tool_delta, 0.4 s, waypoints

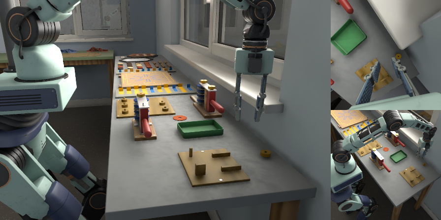R 236 268 743, -1 100 0, 98 1 -19, 41. Base. Camera 384, 0 33 95, 100 1 0

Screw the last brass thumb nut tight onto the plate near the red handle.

R478555556498500492500 B500500500
